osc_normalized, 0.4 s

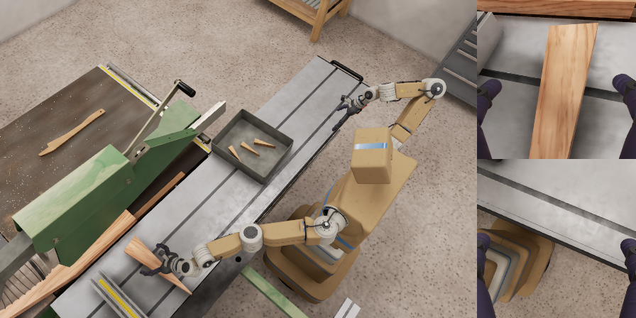R 313 -311 175, 36 25 -90, 36 -93 -11, 126, tips 0 -74 146, 0 74 147. L 524 792 72, 78 29 -55, 28 -95 -11, 112, tips 0 65 146, 0 -64 147. Camera 55 892 1607, 29 -41 -87, -76 -65 5

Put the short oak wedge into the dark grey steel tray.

[-0.001, 0.004, 0.002, 0.000, 0.000, 0.000, -1.00, 0.000, 0.000, 0.000, 0.000, 0.000, 0.000, 0.029, 0.008, -0.241, -0.014, 0.026, -0.001, -0.39, 0.000, -0.046, 0.003, 0.000, 0.091, 0.003]
